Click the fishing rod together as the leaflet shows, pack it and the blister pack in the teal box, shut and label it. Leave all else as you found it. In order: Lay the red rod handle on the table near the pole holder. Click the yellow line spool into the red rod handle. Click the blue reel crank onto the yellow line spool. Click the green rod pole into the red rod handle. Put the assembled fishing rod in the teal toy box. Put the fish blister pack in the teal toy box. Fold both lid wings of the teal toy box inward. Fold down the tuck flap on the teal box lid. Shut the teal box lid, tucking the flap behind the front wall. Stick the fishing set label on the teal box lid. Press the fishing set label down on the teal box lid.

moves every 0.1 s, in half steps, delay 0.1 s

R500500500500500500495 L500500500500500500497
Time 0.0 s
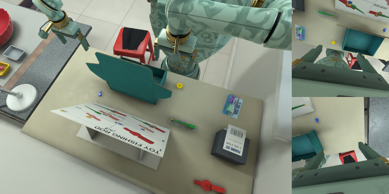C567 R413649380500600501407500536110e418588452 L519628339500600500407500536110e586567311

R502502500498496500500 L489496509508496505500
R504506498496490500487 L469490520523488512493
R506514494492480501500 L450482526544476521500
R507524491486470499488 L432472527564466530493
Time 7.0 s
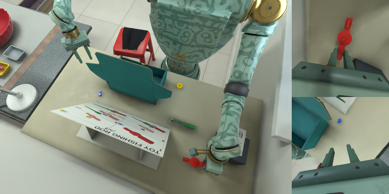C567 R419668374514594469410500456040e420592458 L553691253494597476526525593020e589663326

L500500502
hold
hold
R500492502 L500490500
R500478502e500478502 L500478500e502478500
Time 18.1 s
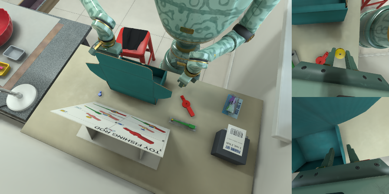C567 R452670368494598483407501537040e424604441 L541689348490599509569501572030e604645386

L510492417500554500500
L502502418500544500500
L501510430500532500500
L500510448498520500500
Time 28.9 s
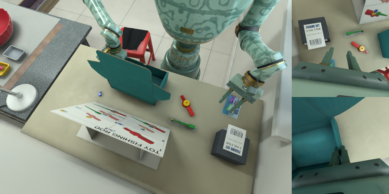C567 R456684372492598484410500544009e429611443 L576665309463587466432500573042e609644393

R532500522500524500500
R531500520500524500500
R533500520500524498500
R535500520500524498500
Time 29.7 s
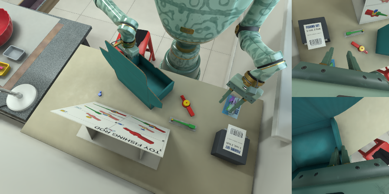C567 R470684381487598488433500574009e437620446 L576665309463587466432500573042e609644393

hold
L500498500
hold
R500500502500502500525
hold
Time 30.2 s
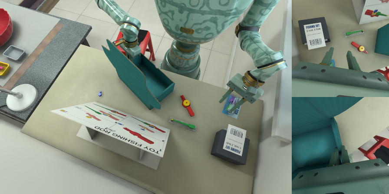C567 R471684381486598488434500575009e437620446 L576665309463587466432500573042e609644393

R500500500
hold
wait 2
R500498500
R502488500
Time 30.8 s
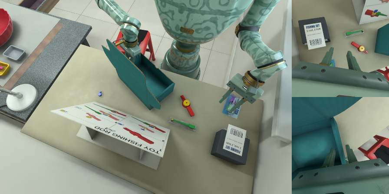C567 R471684381486598488435500576034e437620446 L576665309463587466432500573042e609644393

R500472502
R490452507502498500500
R477438512502496500500
R452446525500494500500
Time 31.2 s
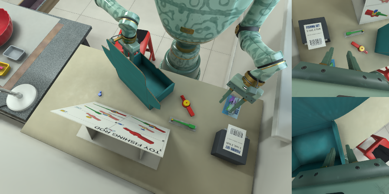C567 R469674382487598489434500575034e433615446 L576665309463587466432500573042e609644393

R424462537500492500503
R411472540502488498500
R406474533502486498500
R405474517502484500500
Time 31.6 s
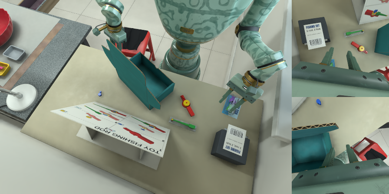C567 R451667390489599488428500569037e421589455 L576665309463587466432500573042e609644393

R404474501500482500503
R404478481500480500500
R411486460502480500500
R421496437502478500500
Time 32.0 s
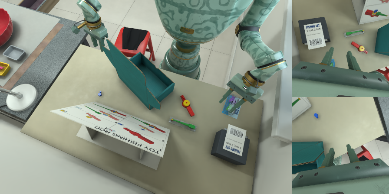C567 R430663386491599487419500558040e418575455 L576665309463587466432500573042e609644393

R438506422500478500500
R458520411500480500500
R475532408502482500503
R495542408502484500500
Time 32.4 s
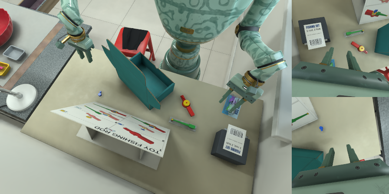C567 R420666371493599487411500546040e420590450 L576665309463587466432500573042e609644393

R512552411500486502500
R524560418500488502500
R535564427500488502500
R540562437498490502500
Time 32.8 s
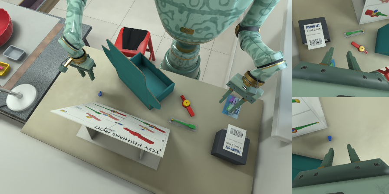C567 R423680351496599487407500536043e429612429 L576665309463587466432500573042e609644393

R538558445498492502500
R527544462
R518526477500498502500
R511512491
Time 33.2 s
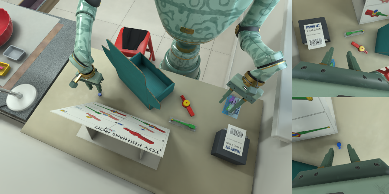C567 R429689342496599487406500533043e434617420 L576665309463587466432500573042e609644393

hold
hold
R500500500
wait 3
R500510500
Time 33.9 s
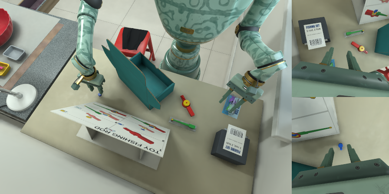C567 R430690341495599487405500532043e436618419 L576665309463587466432500573042e609644393

R500524500
R500536500500502500500
R500544500
R500538500
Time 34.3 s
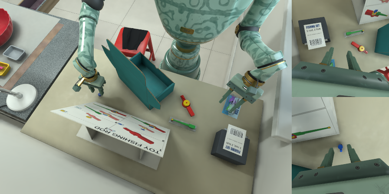C567 R430696341495599487406500533043e438621417 L576665309463587466432500573042e609644393

R500526500
hold
R500502502
hold
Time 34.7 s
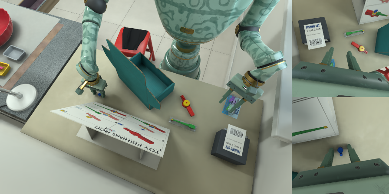C567 R430701341495599487406500533043e440622416 L576665309463587466432500573042e609644393

R500500500500502500460
R500498500500502500460
R500498500500500500475
hold
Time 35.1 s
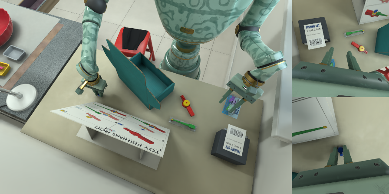C567 R430701341495599487406500534017e440622416 L576665309463587466432500573042e609644393

hold
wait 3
R500486500
R502468500
R504444496
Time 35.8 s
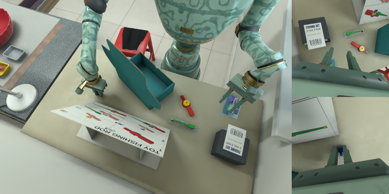C567 R429699341495599487406500534017e439621417 L576665309463587466432500573042e609644393

R509424489500498500500
R519410479500496498500
R528402468500496498500
R530400466500496500500
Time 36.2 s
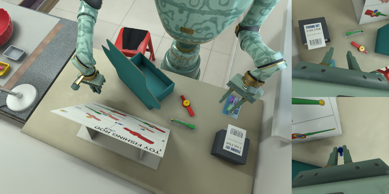C567 R432682338496599486405500532017e434616416 L576665309463587466432500573042e609644393

R532402468502494500500
R536400471502494500500
R538400475500494500500
R541398483500492500500
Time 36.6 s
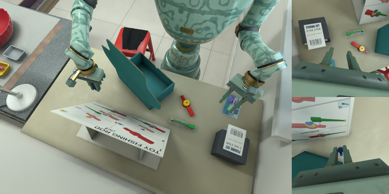C567 R440660331496599486404500528017e432610409 L576665309463587466432500573042e609644393

R543400489500490498500
R546402495502490498500
R550404502502490500500
R555408510500488500500
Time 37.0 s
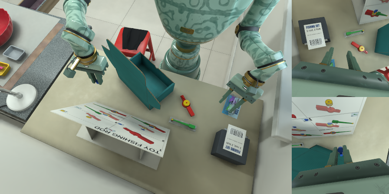C567 R449638329497599486402500522017e429600402 L576665309463587466432500573042e609644393

R559410516500486498500
R566416523502484498500
R574426531502482500500
R585444538502480500500e500458474
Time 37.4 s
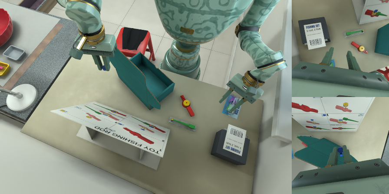C567 R462620333498599485401500511017e426587397 L576665309463587466432500573042e609644393

R591464542502478498500e508472471
R595492539502476498500e518490467
R599518537502476498500e527510462
R594542529502478500500e536534463
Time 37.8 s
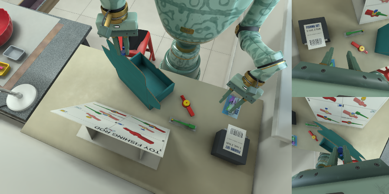C567 R482614341500599486400499494017e429585390 L576665309463587466432500573042e609644393

R586560520500480500500
R579572508500484498500
R572578501500486498500
R570582495500486500500e561582488
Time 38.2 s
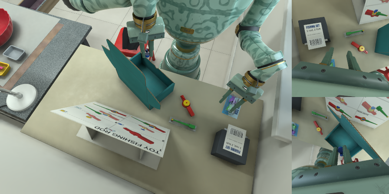C567 R501628345503599487402500480017e440598384 L576665309463587466432500573042e609644393

R565584489498488500500e566586497
R563586486498490500500e569584507
R561588482500492500500
R558588476500492500500
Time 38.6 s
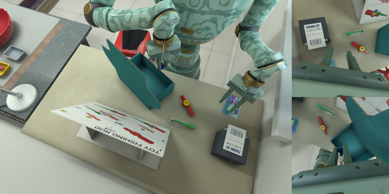C567 R515647342503599487404500471017e455615384 L576665309463587466432500573042e609644393

R556588474498492498500
R556588472498494498500
R554586468498494500500
R554586466498494500500
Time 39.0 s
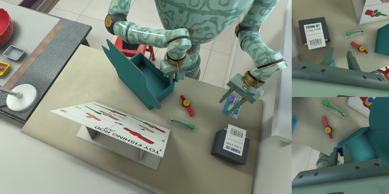C567 R528666336504599488406500467017e470625386 L576665309463587466432500573042e609644393

R554588464
R550580464498496498500
R542570469
R531552478498496500500
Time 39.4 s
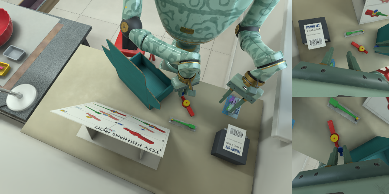C567 R539684329505599488407500463017e484627384 L576665309463587466432500573042e609644393

R517532485
R505514492
R500504498
hold
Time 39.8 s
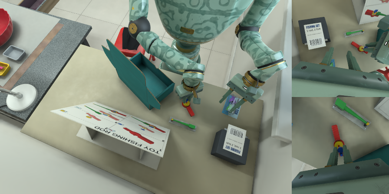C567 R543690326505599487408500462017e488627383 L576665309463587466432500573042e609644393

hold
hold
R504504500
R506510500
R508512499
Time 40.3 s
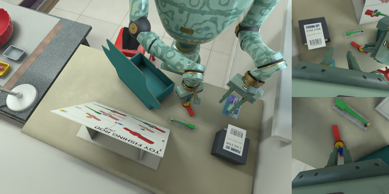C567 R544691326505599487408500462017e489627383 L576665309463587466432500573042e609644393

R508510499
R504506500
hold
hold
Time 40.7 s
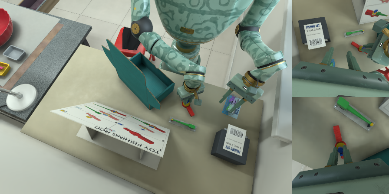C567 R545693326505599487408500462017e490627382 L576665309463587466432500573042e609644393

R502502502
R502506500
R502504500
hold
hold
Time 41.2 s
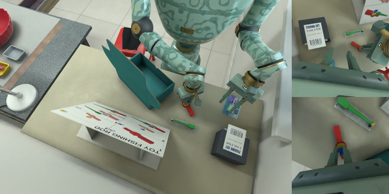C567 R545694326505599487408500462017e491627383 L576665309463587466432500573042e609644393

hold
R500502500
R498504496
R498506494
R498508494
R498512496
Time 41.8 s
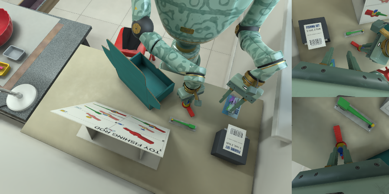C567 R545694325505599487408500462017e492626382 L576664309463587466432500573042e609644393

R498516498
R498518500
R498522500500500500500
R498526500
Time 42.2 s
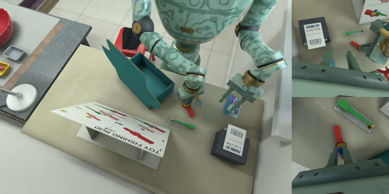C567 R545694325505599487408500462017e492626382 L576664309463587466432500573042e609644393

R498528500
R496532500
R496534500
R500500498
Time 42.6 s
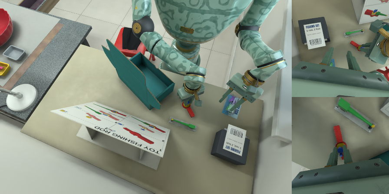C567 R545695325505599486408499461018e492626382 L576664309463587466432500573042e609644393

hold
R500500498
hold
hold
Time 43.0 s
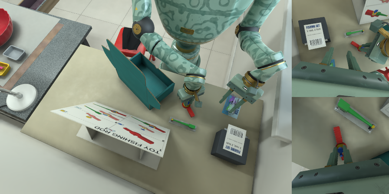C567 R545695325505599487408500462017e492626382 L576664309463587466432500573042e609644393

hold
R498496502
R498492504
R497492508504500502500
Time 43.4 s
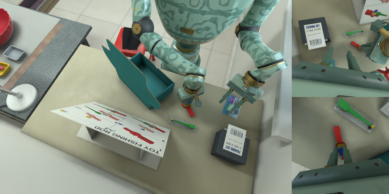C567 R545694325505599487408500462017e491626382 L576665309463587466432500573042e609644393

R495492510508500503500
R496496506
R500502500
hold
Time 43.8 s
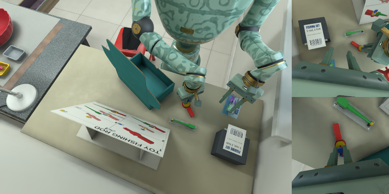C567 R544693326504599491408500462017e492626382 L576665309463587466432500573042e609644393

R500502498
hold
hold
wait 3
R502502498
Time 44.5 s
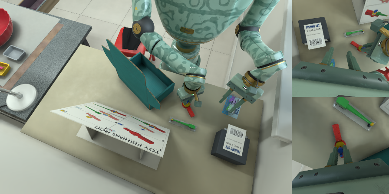C567 R544694326504599490408500462017e492626382 L576665309463587466432500573042e609644393

R504504496
R504502496
hold
hold
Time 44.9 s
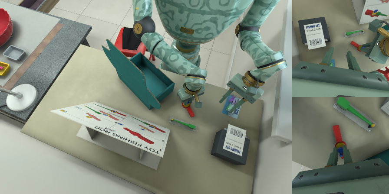C567 R545694325504599491408500462017e493626381 L576665309463587466432500573042e609644393

hold
R500500500
R502500498
hold
hold
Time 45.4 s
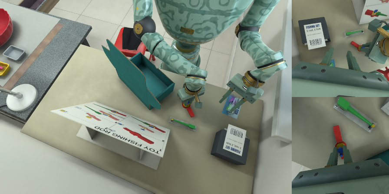C567 R545694325504599490408500462017e494625381 L576665309463587466432500573042e609644393

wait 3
R500500498
R500502498
R500504498
R500504498
R500504498
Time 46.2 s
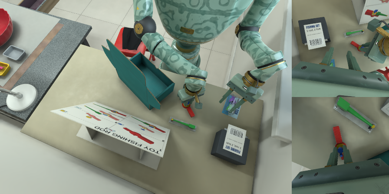C567 R545695324504599491408500462017e494625381 L576665309463587466432500573042e609644393

R500508498
R500500500
hold
hold
